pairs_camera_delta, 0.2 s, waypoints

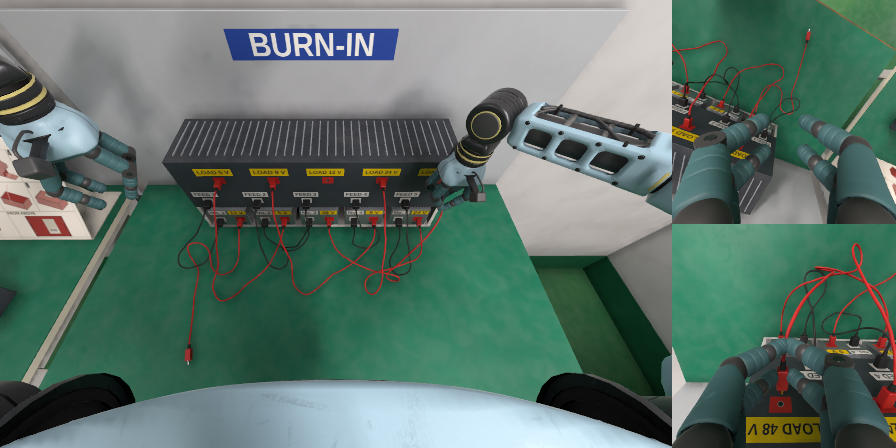R 248 -57 593, -3 52 86, -100 3 -5, 0, tips 19 -2 129, 19 7 131, -19 9 131, -19 -12 131. L -349 -55 399, 0 55 84, -91 35 -23, 28, tips 18 22 131, 19 -22 131, -19 -22 131, -19 22 131. Base. Head 0 57. Camera 686, 0 -55 -84

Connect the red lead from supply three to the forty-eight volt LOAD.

R: position x=+0 y=-8 z=+6 thumb thumb_x=+0 thumb_y=+37 thumb_z=-35 index index_x=+0 index_y=-49 index_z=-63 middle middle_x=+0 middle_y=-50 middle_z=-63 ring ring_x=+0 ring_y=+51 ring_z=-60 | L: position x=+0 y=+0 z=+0 grip=+1 index index_x=+0 index_y=+0 index_z=+0 middle middle_x=+0 middle_y=+0 middle_z=+0 ring ring_x=+0 ring_y=+0 ring_z=+0 | base forward=+0 left=+0 turn_left=+0.0
